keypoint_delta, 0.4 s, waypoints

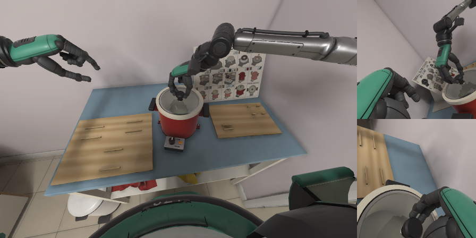R 10 302 365, 0 100 -1, -84 1 54, 29, tips 15 25 124, 24 68 125, 6 69 125, -10 40 59, -21 40 53. L -255 189 321, 51 81 29, -71 59 -38, 17, tips 15 -25 124, 15 -69 125, 7 -44 74, -10 -40 66, -22 -39 59. Base. Head -9 48. Camera 514, 1 79 62, 100 -1 0

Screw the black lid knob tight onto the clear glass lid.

R500501498465501495534501508t503517495i499491498m500491497r500501498l500501499 L500500500503497502497503499t500500500i500500500m500500500r500500500l500500500 B500500500
